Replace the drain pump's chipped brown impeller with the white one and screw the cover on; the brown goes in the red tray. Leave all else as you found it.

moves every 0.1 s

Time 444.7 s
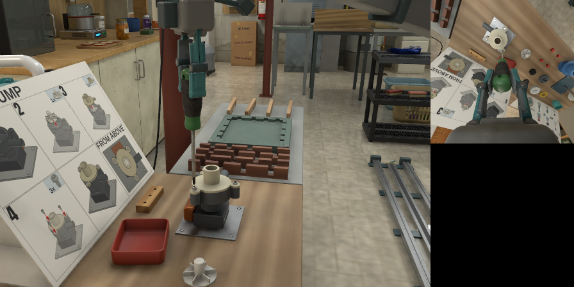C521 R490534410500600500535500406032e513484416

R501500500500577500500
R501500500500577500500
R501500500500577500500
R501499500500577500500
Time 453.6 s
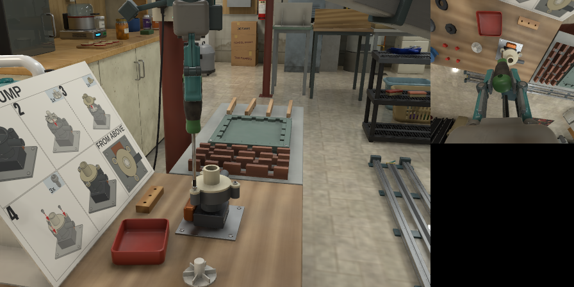C521 R490535409500600500490500600032e513485416

hold
hold
R500497500
R500494500500504500500
R500493500500523500500
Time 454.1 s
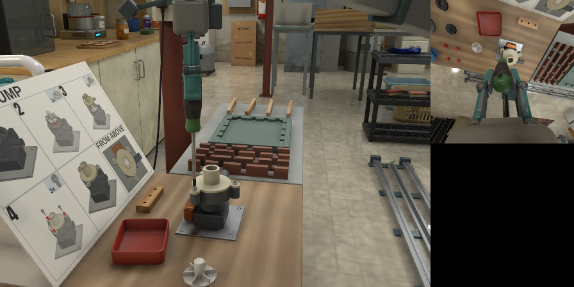C521 R490534409500600500492500600032e513485416

R501495500500546500500
R502498500500563500500
R503499500500570500500
R505499500500572500500
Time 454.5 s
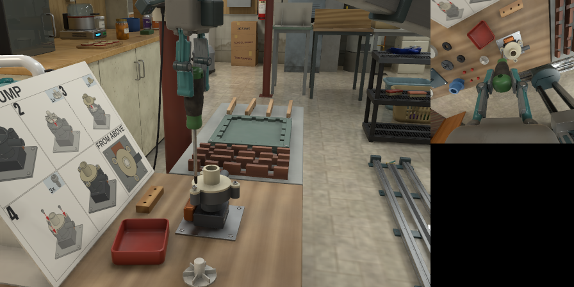C521 R491534409500600500558500581032e514483416

R506498500500572500500
R508499500500572500500
R509498501500572500500
R510499501500572500500
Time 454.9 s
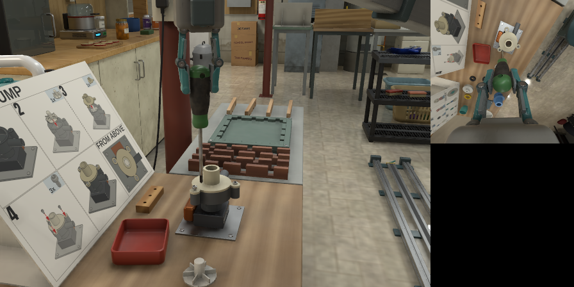C521 R494533409500600500599500511032e516483417

R510498501500572500500
R511499501500572499500
R512499502500572499500
R512499503500573499500
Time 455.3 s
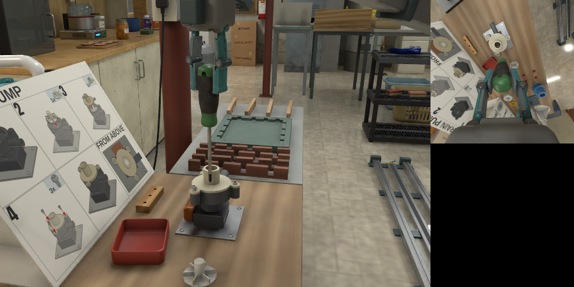C521 R497533410500600500575500434032e520483417

R512499503500573500500
R512500503500573500500
R512501504500572500500
R512501505500573500500
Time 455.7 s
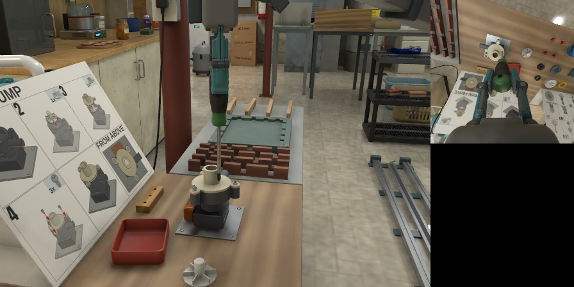C521 R501533411500600500500500400032e524483418

R512501505500573500500
R511501505500573500500
R510502505500573500500
R509502505500573500500
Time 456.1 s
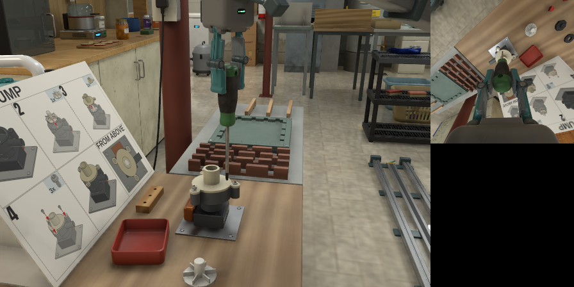C521 R505534413500600500425500434032e528484420

R509502505500573500500
R508502505500573500500
R507502504500573500500
R505502504500573500500
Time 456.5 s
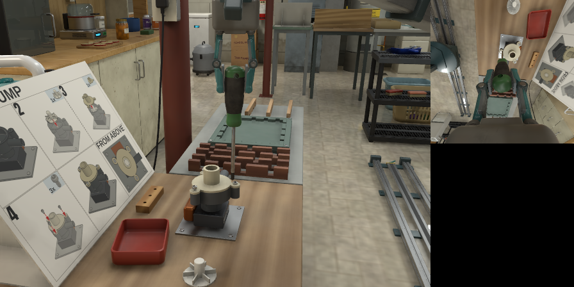C521 R508534415500600500401500513032e530485421

R504501503500573500500
R503501502500573500500
R502501501500569500500
R501505500500549500500
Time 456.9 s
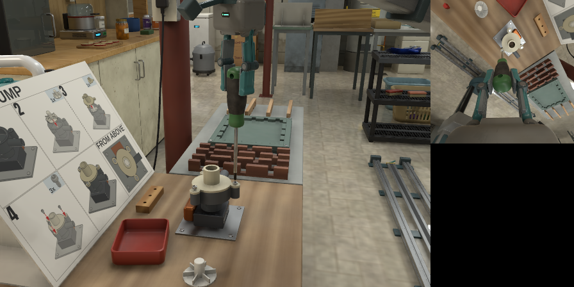C521 R508535415500600500442500581032e531485422

R500508500500522500500
R500508500500486500500
R500505500500456500500
R501503500500437500500
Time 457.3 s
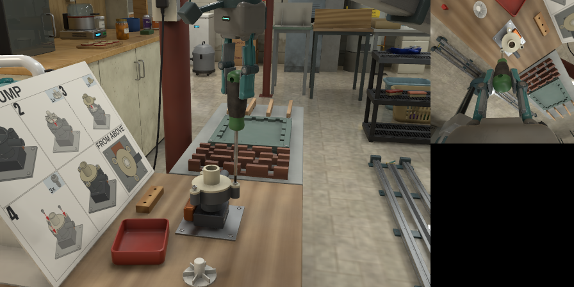C521 R509536415500600500429500571032e532486422

R500504501500429500500
R500504501500427500500
R500503501500427499500
R500503501500427499500
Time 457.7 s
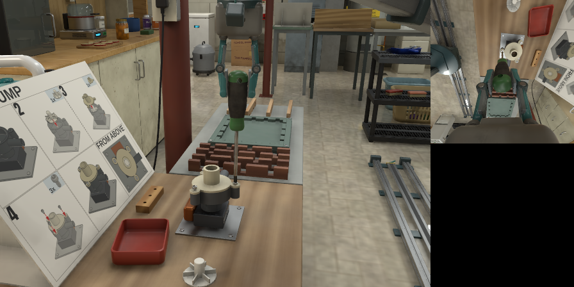C521 R509536416500600500400500496032e532487423

R500503501500427499500
R500503501500426500500
R500503500500426500500
R499503500501426500500
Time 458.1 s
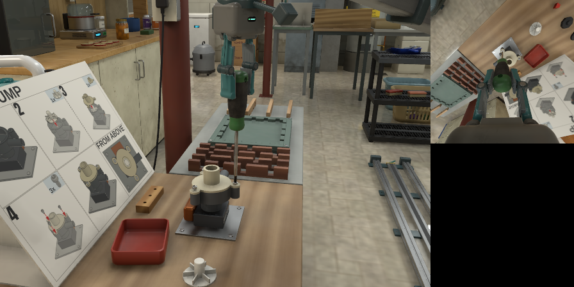C521 R509536416499600500437499422032e532487423

R499503500501427499500
R499503500501427499500
R499503500500427500500
R499503500500427500500
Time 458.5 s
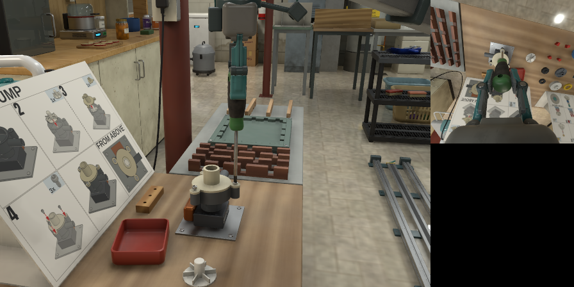C521 R508536416500600500516500401032e531487423

R499503500500426500500
R499503500501426500500
R499503500500426500500
R499503499500427500500
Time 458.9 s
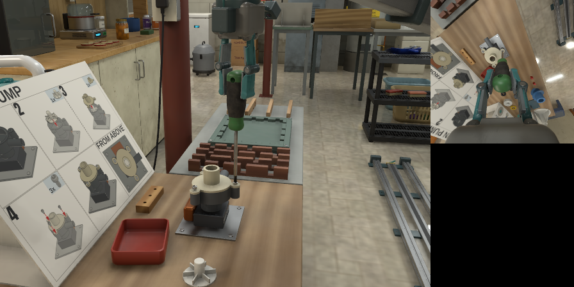C521 R508536416500600500585500447032e531487423

R499503499500427500500
R499503499501427500500
R500503499500427500500
R500503499500427500500
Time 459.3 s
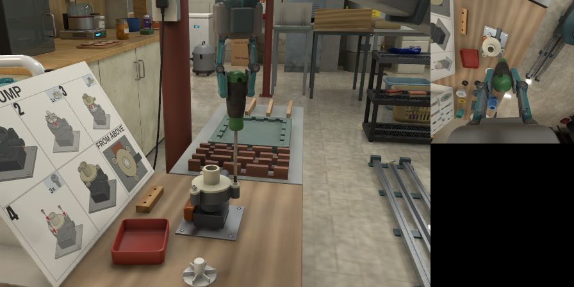C521 R508536416500600500596500527032e531487422

R500503499500426500500
R500503499500426500500
R500503499500426500500
R500503500500427500500
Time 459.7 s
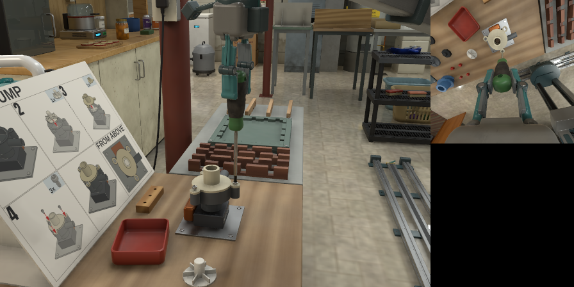C521 R508536415500600500543500590032e531486422

R501503500500431500500
R501503500500450500500
hold
hold
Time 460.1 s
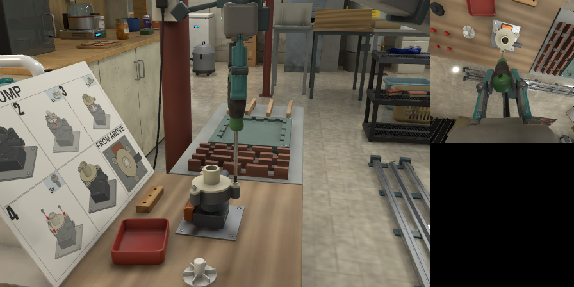C521 R509536415500600500492500600032e532486422

hold
hold
hold
R499498500
R499495500500503500500
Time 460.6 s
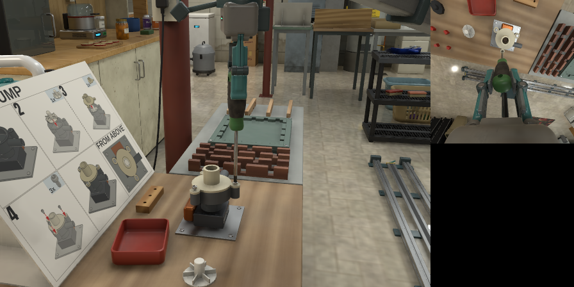C521 R508536415500600500491500600032e532486422

R499494500500524500500
R500495500500548500500
R500498500500567500500
R499499500500574500500
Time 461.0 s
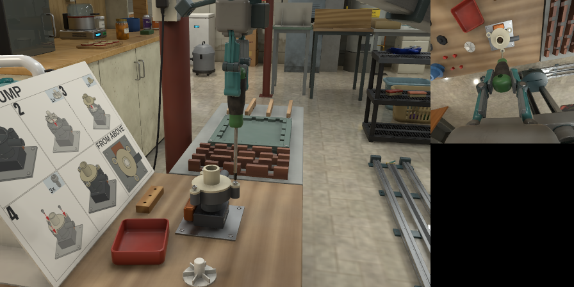C521 R508535415500600500543500590032e531485422

R499499501500576500500
R499499501500577500500
R499500501500577500500
R500500501500577500500
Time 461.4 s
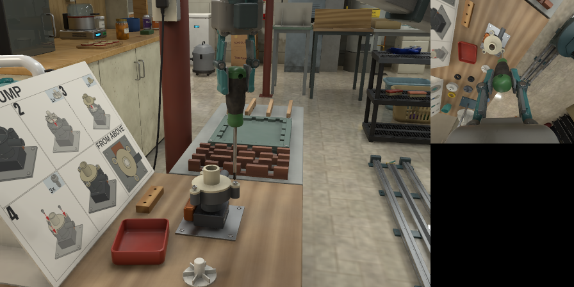C521 R508535416500600500597500523032e531485422

R500500501500577500500
R501500501500577500500
R501500500500577500500
R501500500500577500500
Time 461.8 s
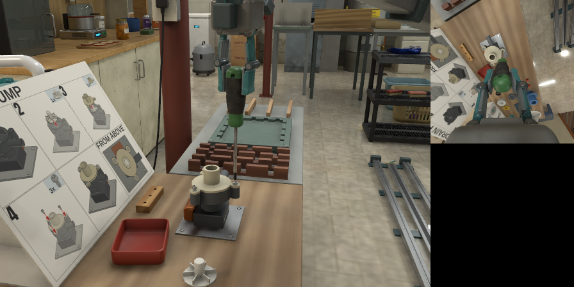C521 R508535416500600500579500439032e531485423

R500500500500576500500
R500500501500576500500
R501500501500577500500
R501499500500577500500
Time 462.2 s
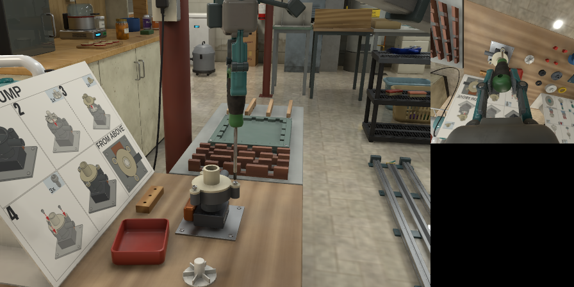C521 R508535416500600500502500400032e531485423

R501499500500577500500
R501499499500577500500
R501500499500577500500
R501500499500577500500
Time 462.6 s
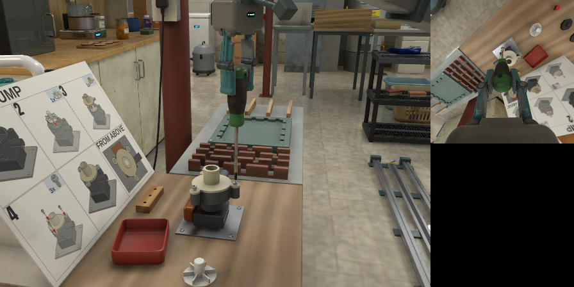C521 R509535416500600500423500436032e531485423

R500500499500577500500
R500501500500573500500
R500504500500552500500
R500506500500524501500
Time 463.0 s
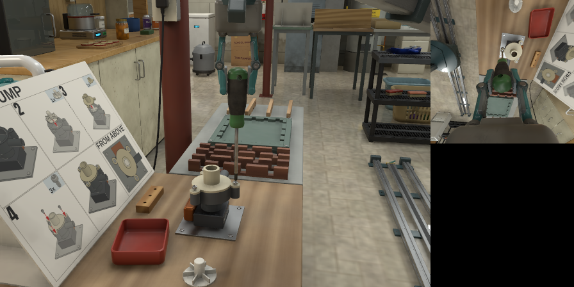C521 R509535416500600500400500505032e531485423

R500506500500485501500
R500503500500454500500
R500502501500434500500
R500502501500426500500
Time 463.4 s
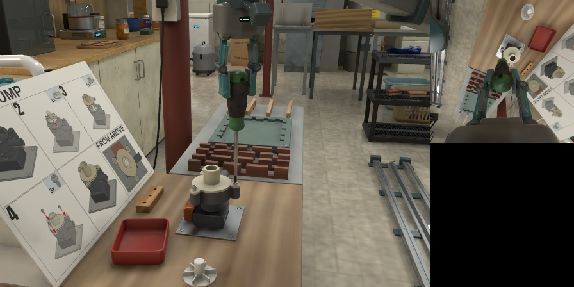C521 R509536416500600500410500457032e532486423

R500502501500423500500
R499502501500423500500
R499502500501423500500
R499501500501423500500
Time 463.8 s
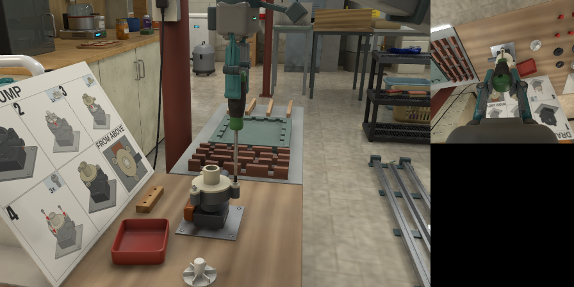C521 R508536416500600500476500403032e532486423

R499502500501423500500
R499502500500423500500
R499502500500423500500
R499502500500423500500
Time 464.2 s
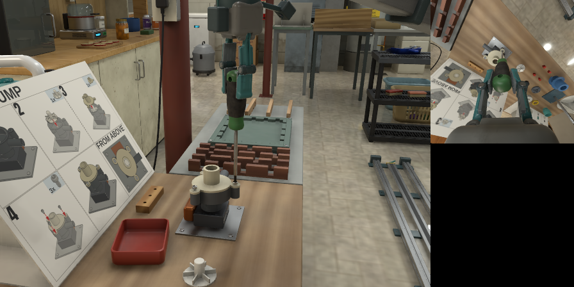C521 R508536416500600499561500421032e531486423

R499502499501423500500
R499502499501423500500
R499502499501423500500
R499502499500423500500
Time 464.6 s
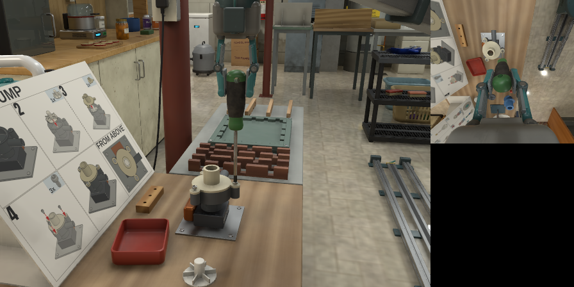C521 R508536416500600500600500497032e531486422

R500502500500423500500
R500502500500423500500
R500502499500423500500
R500502499500423500500
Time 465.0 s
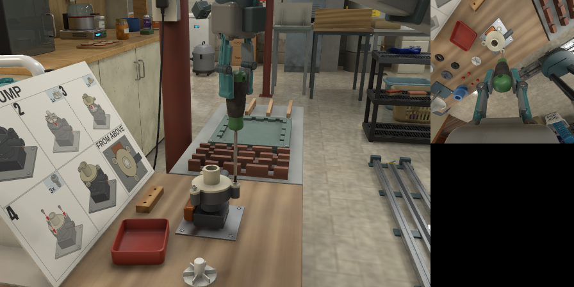C521 R508536415500600500565500576032e531486422

R501502499500423500500
R501502500500427500500
R501502500500447500500
hold
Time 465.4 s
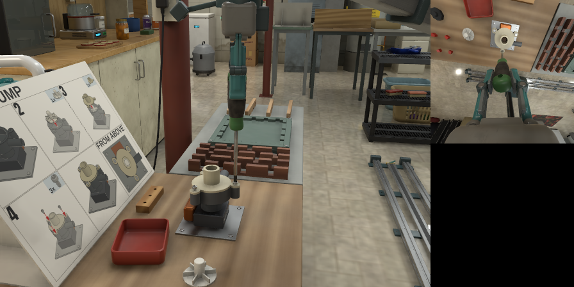C521 R508536415500600500495500600032e531486422

R500502500500490500500
hold
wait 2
R500498500
R500495500500504500500
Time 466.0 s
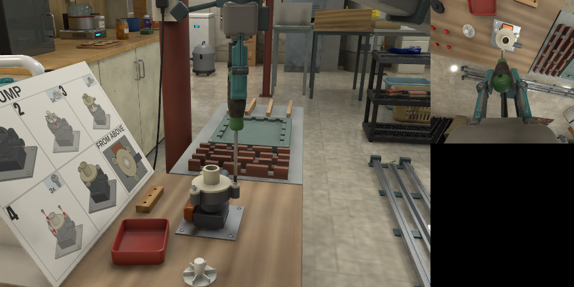C521 R508536415500600500490500600032e531486422

R499494500500525500500
R499495501500549500500
R499498501500567500500
R499499501500574500500
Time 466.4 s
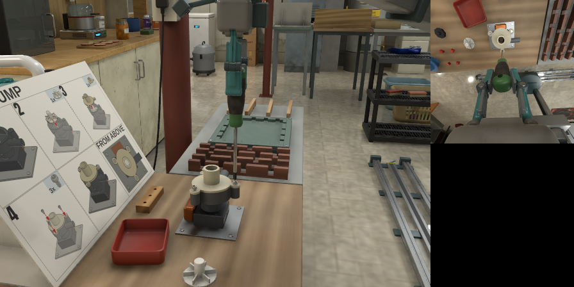C521 R508535416500600500533500594032e531485422

R500500500500576500500
R500500500500577500500
R500500501500577500500
R500499501500577500500
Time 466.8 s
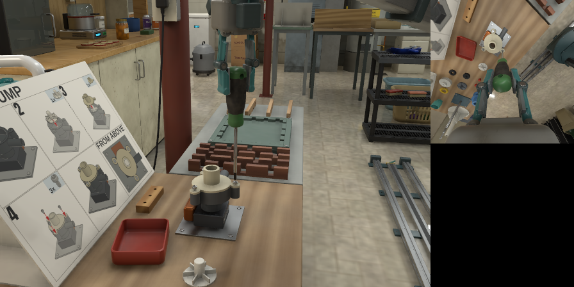C521 R508535416500600500594500534032e531485422

R500499501500577500500
R500500501500577500500
R500500501500577500500
R500500501500577500500
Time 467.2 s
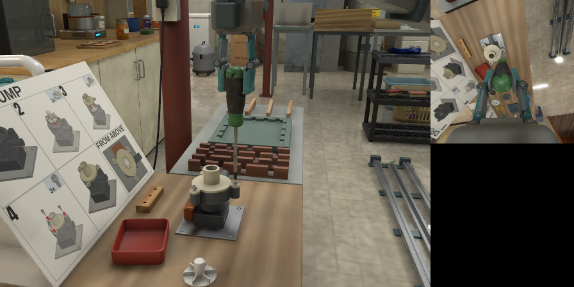C521 R508535416500600500585500448032e531485423

R501500500500577500500
R501500500500577500500
R501500500500576500500
R501499500500576500500
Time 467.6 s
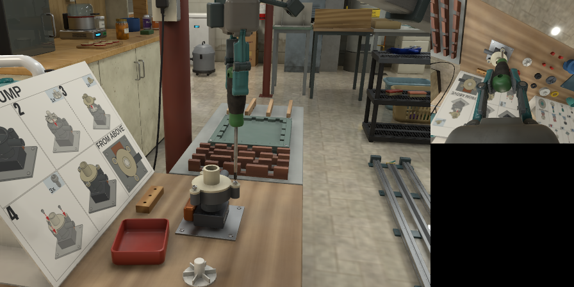C521 R508535416500600500513500401032e531485423

R501499500500577500500
R501499500500577500500
R501500499500577500500
R500500499500577500500
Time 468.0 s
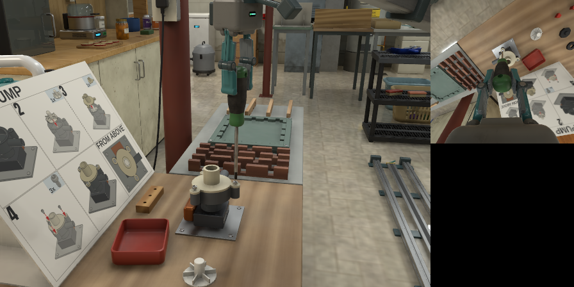C521 R509535416500600500431500428032e531485423

R500500499500577500500
R500500499500573500500
R500504500500552500500
R500507500500524500500
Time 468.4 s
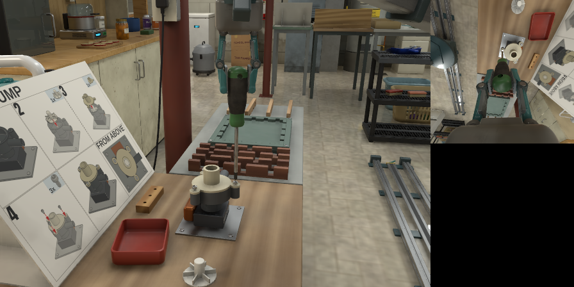C521 R509535416500600500400500501032e531485422

R500506500500485500500
R500503501500454500500
R500502501500434500500
R500502501500426500500
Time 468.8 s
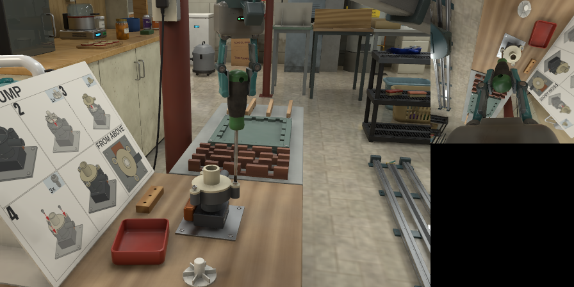C521 R509536416500600500405500467032e532486423

R500502501500423500500
R499502501500423500500
R499502500500423500500
R499502500501423500500
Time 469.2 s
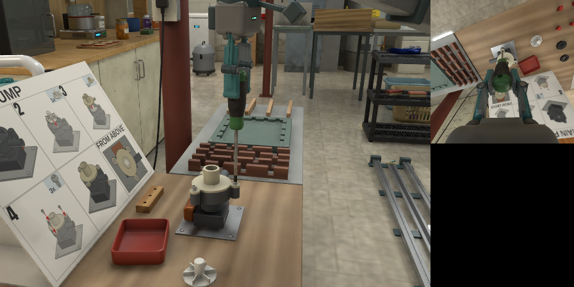C521 R508536416500600500465499406032e532486423

R499502500501423500500
R499502500501423500500
R499502500500423500500
R499502500500422500500
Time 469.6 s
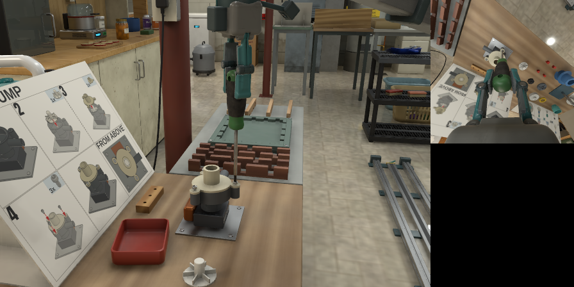C521 R508536416500600500551500414032e531486423

R499502499501422500500
R499502499501423500500
R499502499501423500500
R499502500500423500500
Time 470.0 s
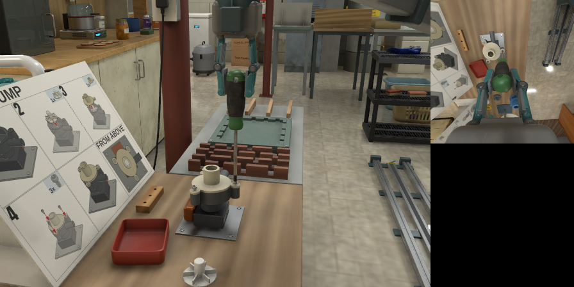C521 R508536416500600500599500486032e531486423

R500502500500423500500
R500502499500423500500
R500502499500423500500
R500502499500422500500
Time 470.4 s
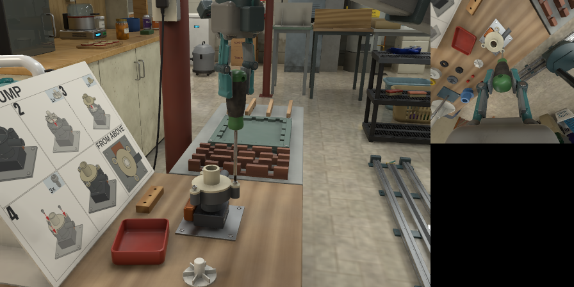C521 R508536416500600500573500568032e531486422

R501502500500422500500
R501502500500427500500
R501502500500448500500
R500502500500472500500
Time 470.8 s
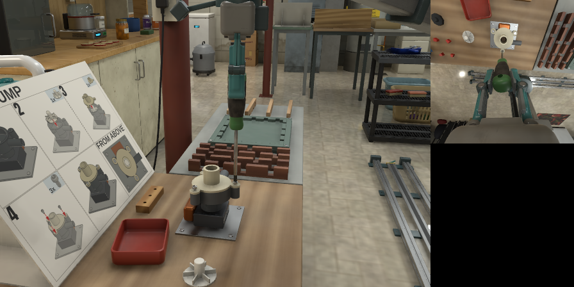C521 R508536415500600500499500600032e531486422

hold
R500502500500497500500
hold
hold
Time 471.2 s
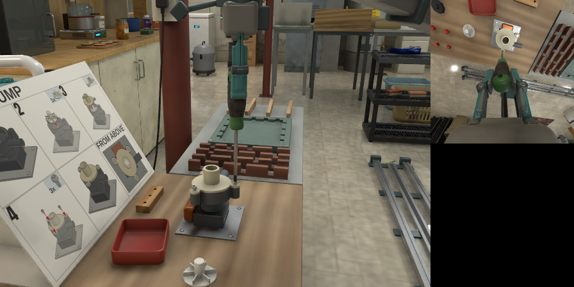C521 R508536415500600500490500600032e531486422

hold
R499498500
R499495500500505500500
R499494500500525500500
R499495500500549500500
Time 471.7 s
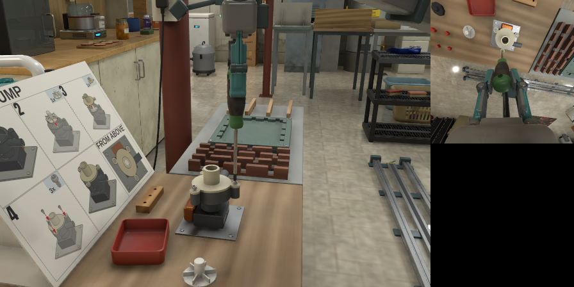C521 R508535415500600500498500600032e531485422

R500498500500567500500
R499499500500574500500
R500500501500576500500
R499500501500577500500
